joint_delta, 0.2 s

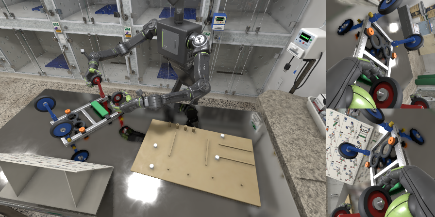R joints 49 32 -35 71 100 -50 59, 640 -114 140, 0 100 -1, 87 -1 -49, 63, tips 15 6 125, 24 85 126, 6 84 125, -10 43 56, -22 42 51. L joints 55 39 -47 70 115 -45 54, 640 131 140, -1 -100 -1, -86 0 50, 63, tips 15 -8 124, 24 -86 125, 6 -85 125, -10 -43 56, -22 -42 51. Torso joints 438. Base. Camera 953 799 725, -51 -52 -69, -72 70 1

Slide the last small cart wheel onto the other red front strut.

R500500500500500500500485t500514500i500494500m500491498r500500500l500500500 L500500500500500500500485t501483499i499509500m500508499r500500500l500500500 B500500500
